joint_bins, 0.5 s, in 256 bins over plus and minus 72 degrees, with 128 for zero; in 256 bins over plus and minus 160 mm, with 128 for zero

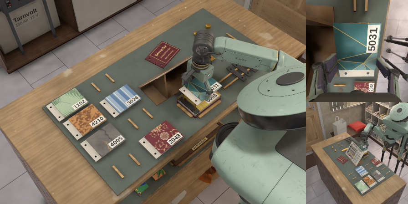R joints 101 105 -66 127 -64 99 -53, 512 -192 100, 0 0 -100, -99 10 0, 99. Torso joints 600. Base. Camera 31 569 1198, 41 -44 -80, -74 -68 -1

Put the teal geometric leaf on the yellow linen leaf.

128 123 120 133 119 123 129 190 128 128 128 128
